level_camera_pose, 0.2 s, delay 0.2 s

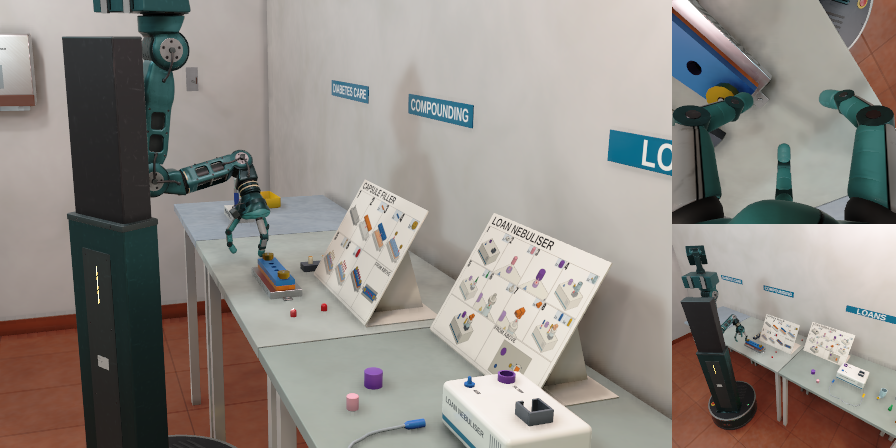R -235 590 2160, -1 100 0, -55 0 83, 86, tips 0 -48 152, 46 27 153, -45 26 153. Base. Camera 655, 0 23 97, 100 0 0
R441648790499600500445500583086t500500500i500500500m500500500 B500500500

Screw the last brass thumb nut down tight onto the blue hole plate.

R450648791500600500444500583092t500491501m500501500
